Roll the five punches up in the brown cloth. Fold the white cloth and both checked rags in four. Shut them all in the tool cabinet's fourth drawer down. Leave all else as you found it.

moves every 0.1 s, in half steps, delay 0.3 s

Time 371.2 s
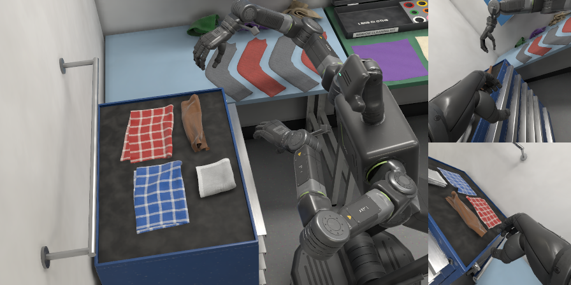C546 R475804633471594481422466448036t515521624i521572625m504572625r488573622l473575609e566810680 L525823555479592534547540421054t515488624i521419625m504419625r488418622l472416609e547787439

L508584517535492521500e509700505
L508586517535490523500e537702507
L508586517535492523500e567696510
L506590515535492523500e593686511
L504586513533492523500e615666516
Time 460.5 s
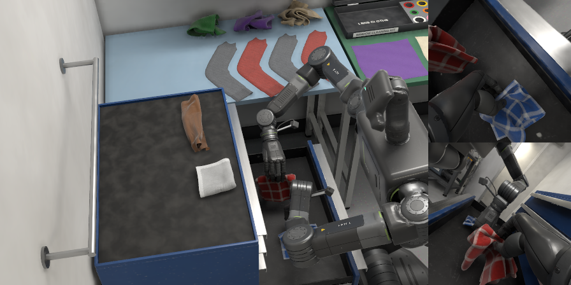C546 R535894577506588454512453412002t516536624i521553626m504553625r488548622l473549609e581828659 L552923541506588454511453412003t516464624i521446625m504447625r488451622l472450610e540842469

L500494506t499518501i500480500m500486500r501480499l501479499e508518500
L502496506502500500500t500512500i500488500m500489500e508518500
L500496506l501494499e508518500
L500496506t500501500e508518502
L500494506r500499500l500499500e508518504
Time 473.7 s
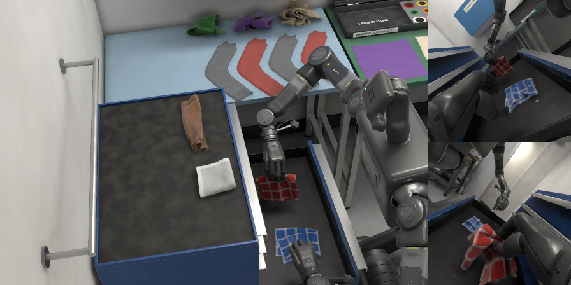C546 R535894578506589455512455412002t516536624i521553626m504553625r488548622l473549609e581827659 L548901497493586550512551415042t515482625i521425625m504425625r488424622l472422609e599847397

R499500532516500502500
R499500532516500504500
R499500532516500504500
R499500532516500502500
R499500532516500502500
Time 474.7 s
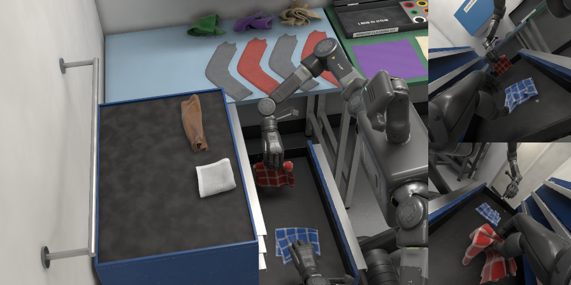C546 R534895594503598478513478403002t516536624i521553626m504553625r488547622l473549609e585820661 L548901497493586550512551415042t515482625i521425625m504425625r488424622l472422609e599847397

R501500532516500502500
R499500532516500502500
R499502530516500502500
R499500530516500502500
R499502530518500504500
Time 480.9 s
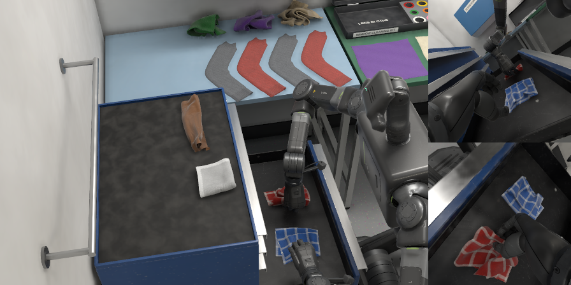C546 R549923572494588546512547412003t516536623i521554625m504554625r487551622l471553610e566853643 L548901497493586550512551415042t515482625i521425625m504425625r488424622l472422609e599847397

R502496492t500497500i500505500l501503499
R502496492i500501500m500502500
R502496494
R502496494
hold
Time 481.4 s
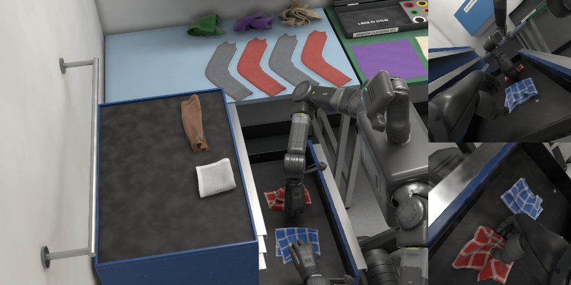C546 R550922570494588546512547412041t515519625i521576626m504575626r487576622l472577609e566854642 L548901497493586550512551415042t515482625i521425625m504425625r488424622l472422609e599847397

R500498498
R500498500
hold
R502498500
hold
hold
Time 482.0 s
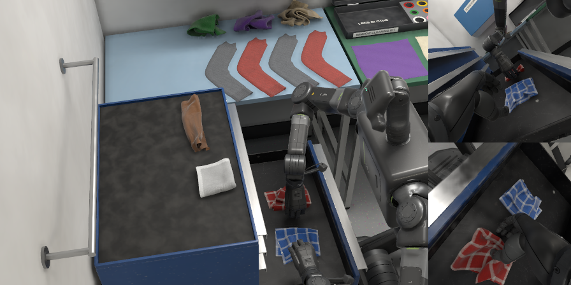C546 R550922569494588546512547412042t515518625i521575626m504576626r487576622l473578609e565854641 L548901497493586550512551415042t515482625i521425625m504425625r488424622l472422609e599847397

R502488500
R500474498
R500456500
R498448504498500500500
R496446516492500500500
R493450530484500498500
R489458544480500496500
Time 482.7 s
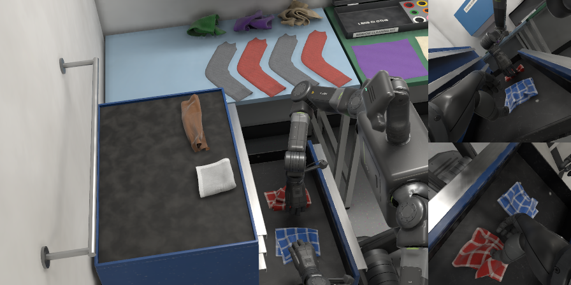C546 R550916568494588546512547412042t515518625i521575626m504576626r487576622l473578609e564853641 L548902497493586550512551415042t515482625i521425625m504425625r488424622l472422609e599847397

R487466552476500497500
R485472554474500497500
R485472556474500497500
R485472556474500497500
R485474556474500497500
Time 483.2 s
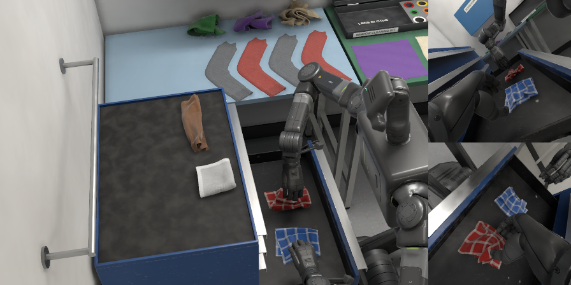C546 R548907575496594535512535407042t515518625i521575626m504576626r487576622l473578609e571840652 L548901497493586550512551415042t515482625i521425625m504425625r488424622l472422609e599847397

R487476550476500497500
R489480542480500498500
R491484530486500498500
R495490522490500498500
R496494512
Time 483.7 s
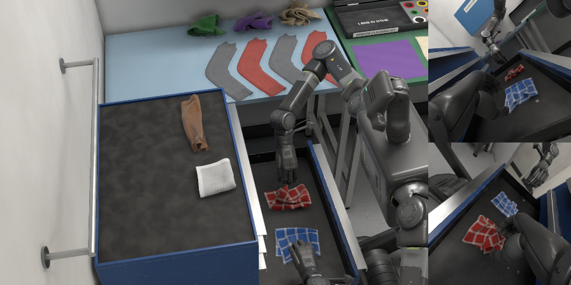C546 R544901588498599514513514402042t515518625i521575626m504576626r487576622l473578609e584822660 L548901497493586550512551415042t515482625i521425625m504425625r488424622l472422609e599847397

hold
hold
R502498498500500500500
hold
R502498500500504500500t500498500i500502500m500502500r500502500l500502500
R500500500500510500500
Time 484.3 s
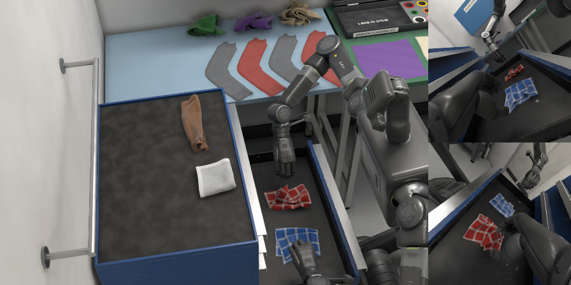C546 R543899593499600506513506401042t515518625i521575626m504576626r487576622l473578609e588817661 L548901497493586550512551415042t515482625i521425625m504425625r488424622l472422609e599847397

R500502500498520500500
R500506498498532500500
R500506498498538502500
R500506498498540502500
R498506500498540502500
R500508498498540500500
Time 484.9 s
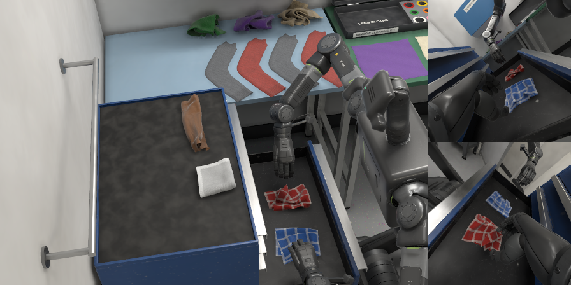C546 R543899593500600505501505400046t515516625i521577626m504578626r487577622l473580609e589815662 L548901497493586550512551415042t515482625i521425625m504425625r488424622l472422609e599847397

R498508498500542500500
R500508498500540500500
R498508500498540502500
R500506498498540502500
R500506498498542502500
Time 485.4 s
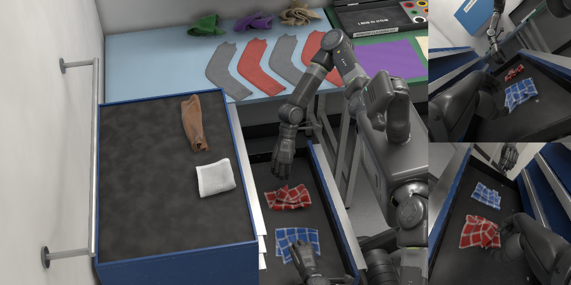C546 R542902592501600504467504406046t515516625i521577626m504578626r487578622l473580609e592811662 L548901497493586550512551415042t515482625i521425625m504425625r488424622l472422609e599847397

R500508498498542500500
R498508500498542500500
R498508498498540500500
R498508498500540502500
R498510498500542502500
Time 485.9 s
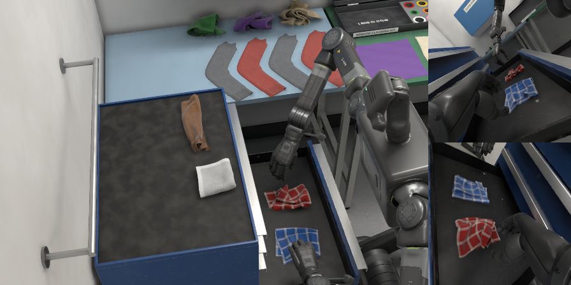C546 R542904592501600502438502422046t515516625i521577626m504578626r487578622l473580609e593810662 L548901497493586550512551415042t515482625i521425625m504425625r488424622l472422609e599847397

R498510498498542502500
R498510498498540502500
R498512498498540500500
R498514500500540500500
R498516498498542500500
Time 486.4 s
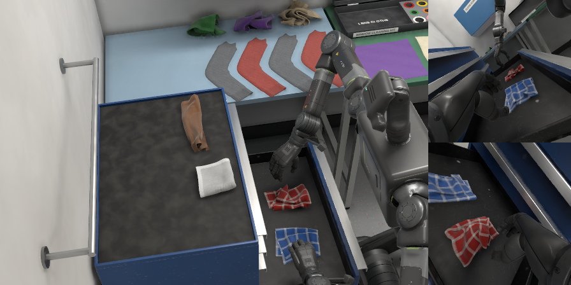C546 R542907592501600501415501447046t515516625i521577626m504578626r487578622l473580609e592813662 L548901497493586550512551415042t515482625i521425625m504425625r488424622l472422609e599847397

R498520498500542502500
R500526498500538500500
R500528498500534500500
R500524500500526500500
R500518498500520500500
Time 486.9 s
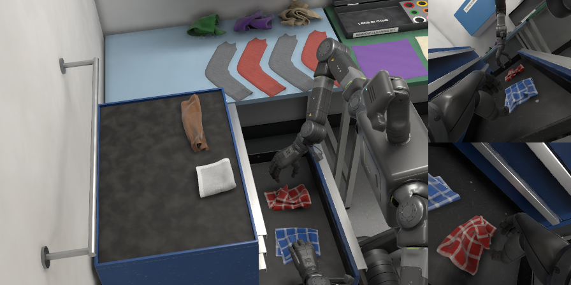C546 R541910592500600499403500475046t515516625i521577626m504578626r487578622l473580609e588821661 L548901497493586550512551415042t515482625i521425625m504425625r488424622l472422609e599847397

R500510498500512500500
hold
R500500500502502500500
hold
hold
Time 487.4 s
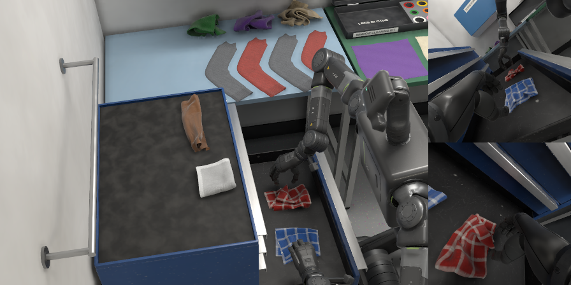C546 R541916591500600499400500500046t515516625i521577626m504578626r487578622l473580609e584829659 L548901497493586550512551415042t515482625i521425625m504425625r488424622l472422609e599847397

Lt501500500
Lt516493500i500489500m500495501r500499500
Lt540474493i502468496m500479503r499488501l499496499
Lt550453477i504445482m500453498r498465498l496488498
Lt535439461i505450476m500440485r496448487l491471490
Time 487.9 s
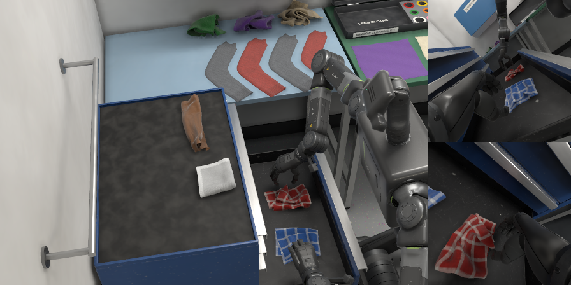C546 R541916591500600500400500501046t515516625i521577626m504578626r487578622l473580609e584830659 L548901497493586550512551415043t516482625i521424625m504424625r488424622l472422609e599847397

Lt501438455i503468478m500454480r496449476l490464481
Lt486459470i502487487m500476484r498473484l493473482
Lt488483488i500498498m500490491r499490492l498490492
Lt498501502i497510510m500501501r500497497l499497497
Lt497515510i491540526m499539518r501521513l500507506
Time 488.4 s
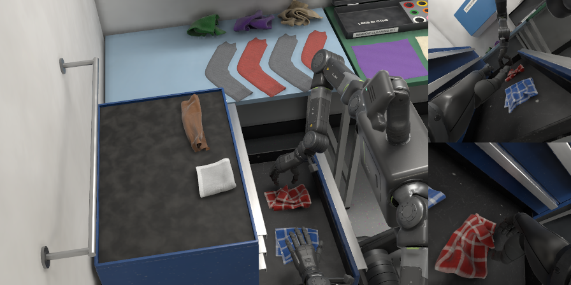C546 R541916591500600500400500500046t515516625i521577626m504578626r487578622l473580609e584830659 L548901497493586550512551415039t572415587i526362603m504360615r484370610l464393600e599847397

Lt488528513i491571526m500587505r504572513l505537514
Lt476540507i496577512m502592467r506595478l513571497
Lt470541496i499548501m503557449r506569452l515567466
Lt478529493i500520497r502526455l505538460
Lt488514495i500506499r501503480l505508473
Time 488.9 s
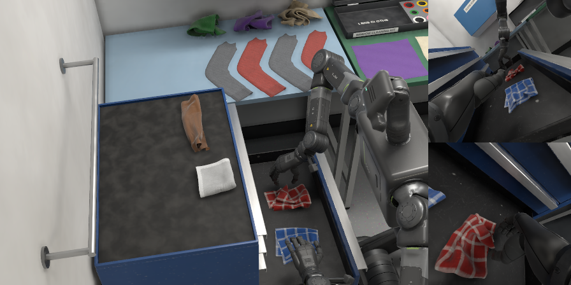C546 R541916591500600500400500500046t515516625i521577626m504578626r487578622l473580609e584830659 L548901497493586550512551415000t550418588i517414628m503422622r486413619l466408604e599847397

Lt494504497i500502500r500500493l503500493
Rt501500500 Lt498502499i500502499m500500499l501499496
Rt516506500i500510500m500504501r500501500 Lt498502499i500503499
Rt542528493i502534494m500518502r499512501l499504500 Lt499502500i500503499
Rt551550477i504552482m500552494r498528499l495515496 Li500504499
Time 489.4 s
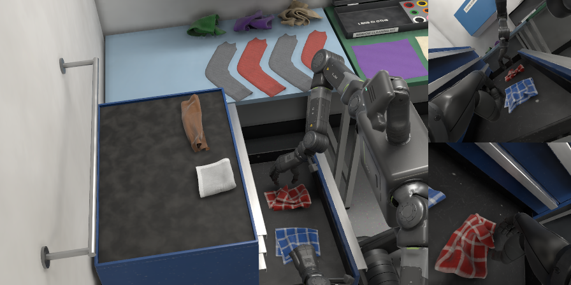C546 R541916591500600500400500500046t515516625i521577626m504578626r487578622l473580609e584830659 L548901497493586550512551415000t523453581i517448626m506456575r490460567l477462562e599847397

Rt534564461i505547477m500558485r496555484l491527490 Li500502500
Rt502561456m501545480r496548480l490532482
Rt486540470i501510491r498528484l493524483
Rt489515489i501507493m500510491r499510492l498509492
Rt498499502i497494506m500499501r500504496l499503497
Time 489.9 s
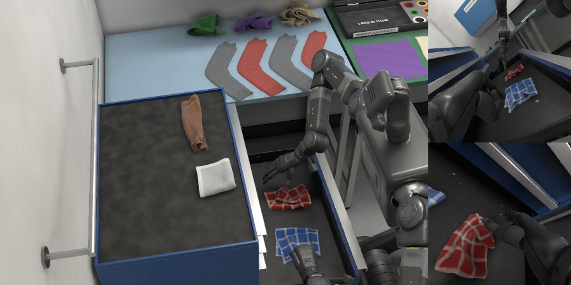C546 R541916591500600500400500500044t573575595i526634607m504635618r484623615l466602602e584830659 L548901497493586550512551415000t521455581i517453624m506456574r490460566l478461560e599847397

Rt497486511i491464524m499462518r501478513l500493506
Rt488473513i491430528m500413505r504428513l505461515
Rt475461507i496422514m502408468r507406478l513428496
Rt468458495i499449501m502442449r506431452l515434467
Rt477472492r504474455l504464457
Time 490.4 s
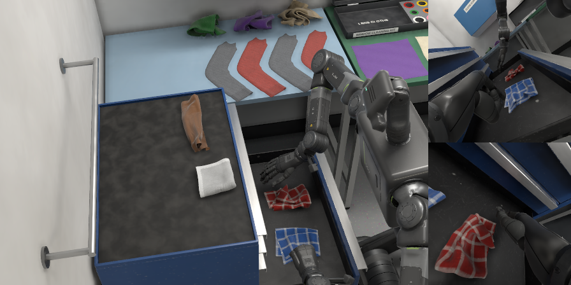C546 R541916591500600500400500500021t560597580i522628612m504637616r483635607l461617591e584830659 L548901497493586550512551415000t521456581i517453624m506456574r490460566l478461560e599847397

Rt487484497i500492498
Rt493497497r500500492l503500491
Rt497499499i500497499l501501497 L500500502
R500500500500496500500t498498499 L502502514498502500500e484498502
R500500502500492500500t498498499 L505504530
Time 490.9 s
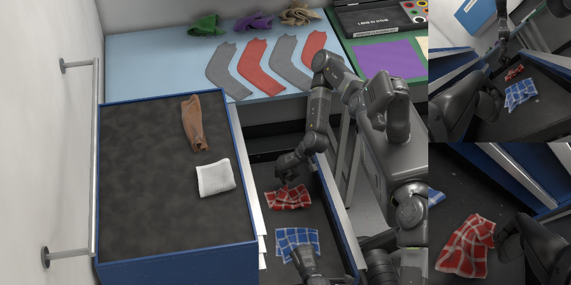C546 R541916591500600500400500500000t524546583i517550625m506543575r490540568l476538561e584830659 L548901497493586550512551415000t521456581i517453624m506456574r490460566l478461560e599847397

R498500504500486500500t499499499 L505506550496502498500
R498500504498482502500 L508508566494502498500
R498500502498480502500 L510510574492502500500
R498500504500480502500 L510510576492502500500e419494534
R496500502500480502500 L510510574494500500500e409484540
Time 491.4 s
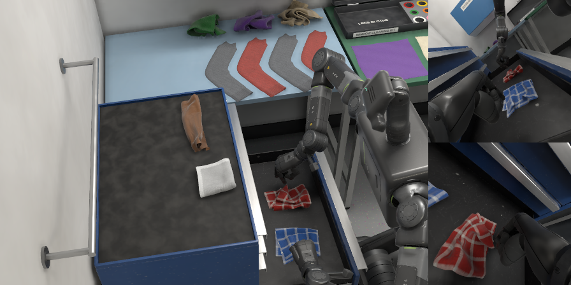C546 R541916592500600500400500494000t521544581i517548624m506543575r490540566l477539560e585829659 L549903504494587548511549413000t521456581i517453624m506456574r490460566l478461560e595848399

R496500504500480502500 L510510572494502498500e417492546
R498500504498480500500 L512510572494502498500e447526549
R498498502498480500500 L512510574492502498500
R498500502500480502500 L512510576492500500500
R498498502500480502500 L508510574494500500500
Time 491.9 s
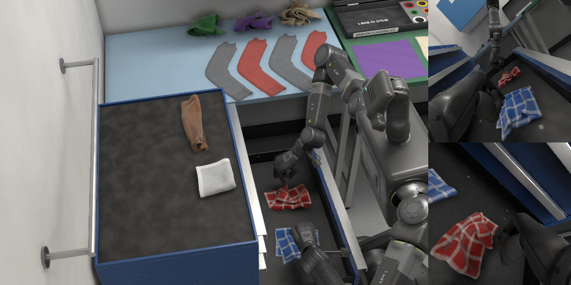C546 R540917593498600499403498477000t521544581i517548624m506543575r490540566l477539560e587825660 L551906522496590543510544411000t521456581i517453624m506456574r490460566l478461560e576847408

R498500502500478502500 L508512574494500500500
R496500502498480502500 L508512574
R496500504500480502500 L508512574496500500500
R498498504500480502500 L506512572496500500500
R498498502500480502500 L506512572
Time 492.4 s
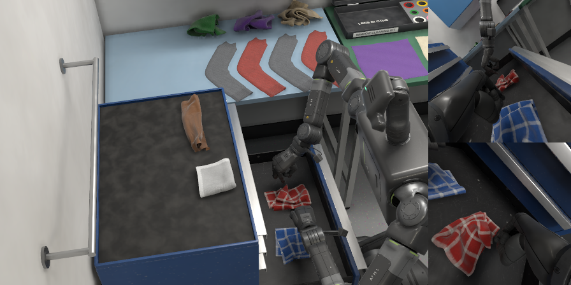C546 R540917593498600498408497461000t521544581i517548624m506543575r490540566l477539560e588822661 L554909540497592538509538408000t521456581i517453624m506456574r490460566l478461560e571862422

R498500502500480500500 L506514574498500500500
R498500502500480500500 L504514574
R496500502500478500500 L504512574498500500500
R498500502498478502500 L504512572
R498500502498480502500 L506512574
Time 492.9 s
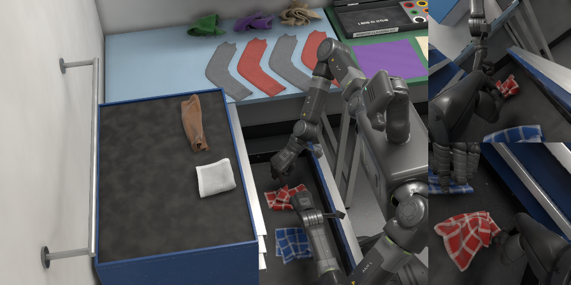C546 R539917594497600498415496447000t521544581i517548624m506543575r490540566l477539560e589820661 L555912556497593536509536407000t521456581i517453624m506456574r490460566l478461560e569873440

R498500504500482502500 L506512568
R498500502500484502500 L505510558498500502500
R498498502500488500500 L501506542
R498498500500492500500 L501504530
L502502516
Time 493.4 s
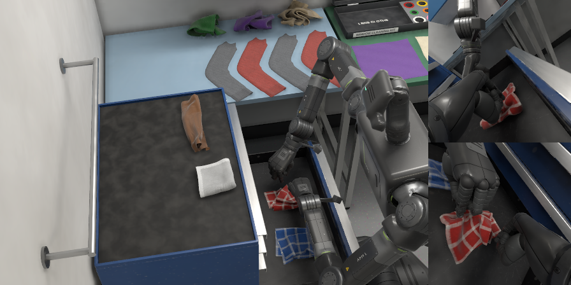C546 R538918595496600497426495433000t521544581i517548624m506543575r490540566l477539560e589819662 L555916576497594535509535407000t521456581i517453624m506456574r490460566l478461560e568878458

hold
hold
hold
hold
hold
